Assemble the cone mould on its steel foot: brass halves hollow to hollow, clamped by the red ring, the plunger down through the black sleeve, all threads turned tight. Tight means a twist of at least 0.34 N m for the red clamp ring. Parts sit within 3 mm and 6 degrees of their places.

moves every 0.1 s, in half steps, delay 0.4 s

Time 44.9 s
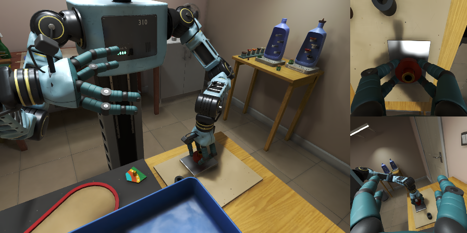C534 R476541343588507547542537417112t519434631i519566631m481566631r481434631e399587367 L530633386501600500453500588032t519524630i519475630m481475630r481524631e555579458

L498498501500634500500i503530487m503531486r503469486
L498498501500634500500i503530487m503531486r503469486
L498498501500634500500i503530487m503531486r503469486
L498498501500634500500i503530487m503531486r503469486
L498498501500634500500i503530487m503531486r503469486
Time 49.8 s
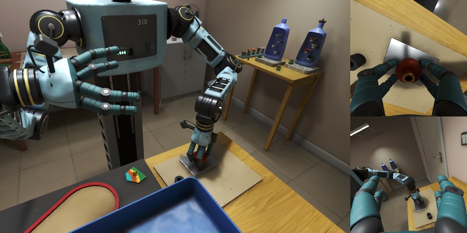C534 R475541343588507547542537417112t519434631i519566631m481566631r481434631e399587367 L530633386500600500546500589047t519532631i519469631m481469630r481532631e560572456

L500500503499366498500
L500500503499366498500
L500500503500364500500
L501500502500364500500
L500500503500366500500
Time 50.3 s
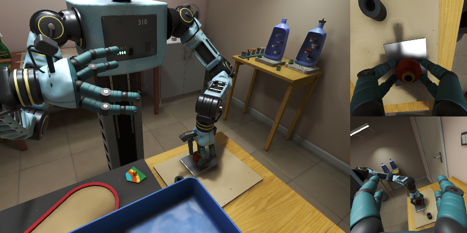C534 R475541343588507547542537417112t519434631i519566631m481566631r481434631e399587367 L530633386500600500451500587047t519532631i519469631m481469630r481532631e556579458

L500500503502366499500e466528504
L498498501499366498500
L500498500499366498500
L500498500499366498500
L500500503500366500500
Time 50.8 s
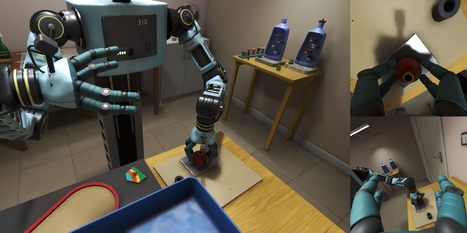C534 R475541343588507547542537417112t519434631i519566631m481566631r481434631e399587367 L530634386500600500400500506047t519532631i519469631m481469630r481532631e549585460

L500500503502372499500t500495500i500504501m500504501r500495501e450526499
L500500503500404500500
L500498503502442499500t500495500i500505500m500504500r500495500
L500500503500474500500t500494500i500505500m500505500r500494500
Lt500499500i500501500m500505500r500499500
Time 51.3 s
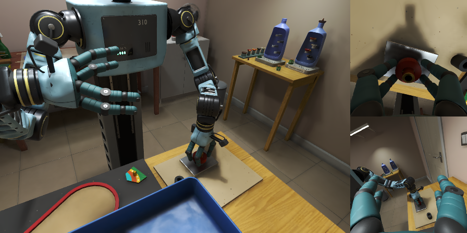C534 R475541343588507547542537417112t519434631i519566631m481566631r481434631e399587367 L530633386500600499441499419047t519532631i519469631m481469631r481532631e540592461

Lt500496499i500507499m500506499r500494499
Lt500487496i500520494m500518494r500481494
Lt500479493i500530488m500529489r500470488
L498498501499508498500t500478492i500533486m500531487r500467486
L498498501499544498500
